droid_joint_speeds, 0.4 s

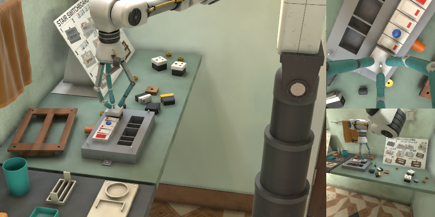R joints 47 38 -70 109 57 -92 63, 508 -146 83, 0 0 -100, 100 0 0, 23, tips 0 -19 198, 14 8 198, -15 9 198. Torso joints 519. Base. Camera 88 1057 779, 19 -85 -49, -98 -21 -1

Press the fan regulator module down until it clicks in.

[-0.05, -0.02, -0.03, -0.08, -0.06, 0.08, -0.04, 0.91, 0.000, 0.001, 0.001, -0.003, -0.002, 0.000, 0.006, -0.003, 0.000, 0.000, 0.000, 0.000, 0.000]
